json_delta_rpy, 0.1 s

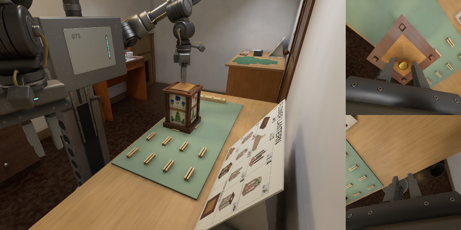R 490 -390 1086, 0 0 -100, -18 -98 0, 22. L 433 239 1054, 0 0 -100, 57 -82 0, 40. Base. Camera 866 -509 1312, -49 74 -46, 84 55 -1

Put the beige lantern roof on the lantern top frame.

{"left": {"position": {"x": 1.0, "y": -0.3, "z": 12.9}}}
